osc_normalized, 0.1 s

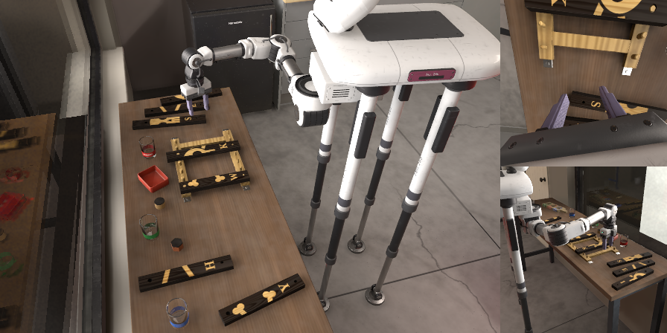R 643 -222 106, -1 2 -100, 88 47 0, 57. Base. Camera 568 1154 1073, -7 -72 -69, -100 10 0

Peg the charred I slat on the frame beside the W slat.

[0.005, -0.059, 0.000, 0.003, 0.000, -0.108, -0.04, 0.000, 0.000, 0.000]
